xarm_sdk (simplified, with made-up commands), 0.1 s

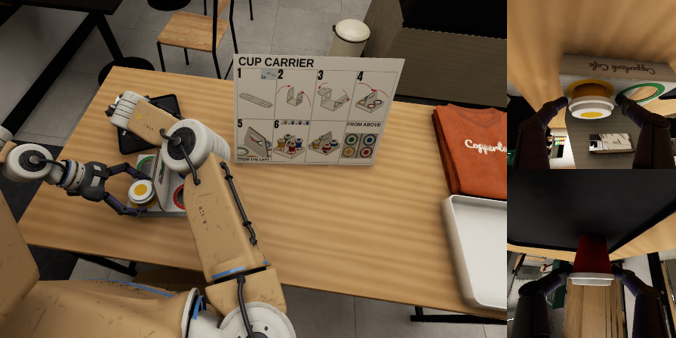R 635 107 61, 69 41 -59, -51 86 0, 55, tips 0 -36 146, 0 36 146. L 339 3 60, 12 -61 -79, 98 19 0, 73, tips 0 45 146, 0 -45 147. Base. Camera 66 -264 678, 49 -3 -87, 0 -100 3
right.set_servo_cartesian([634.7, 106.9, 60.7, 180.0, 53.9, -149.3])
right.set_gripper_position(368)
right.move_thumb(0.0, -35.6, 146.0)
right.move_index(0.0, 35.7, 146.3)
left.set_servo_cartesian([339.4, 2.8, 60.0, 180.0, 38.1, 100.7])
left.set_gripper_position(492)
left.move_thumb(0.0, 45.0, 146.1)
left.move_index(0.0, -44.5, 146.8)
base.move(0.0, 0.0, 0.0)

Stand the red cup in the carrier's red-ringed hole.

right.set_servo_cartesian([634.7, 106.9, 67.0, 180.0, 53.9, -149.3])
right.set_gripper_position(270)
right.move_thumb(0.0, -29.3, 145.2)
right.move_index(0.0, 25.1, 144.5)
left.set_servo_cartesian([339.0, 4.3, 62.8, 179.9, 38.1, 100.7])
left.set_gripper_position(499)
left.move_thumb(0.0, 46.6, 146.1)
left.move_index(0.0, -45.6, 146.8)
base.move(0.2, 0.1, 0.0)
